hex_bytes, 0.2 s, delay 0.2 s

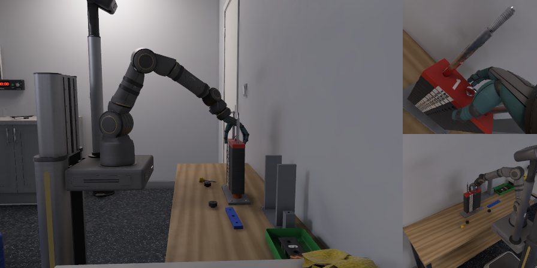R 146 196 1304, -1 100 1, 100 1 5, 66, tips 12 0 104, 20 79 105, 6 79 106. Base. Camera 438, 0 13 99, 100 0 0

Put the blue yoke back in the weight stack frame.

7FF7EF77980080080039B800800800800800800800800800800800800
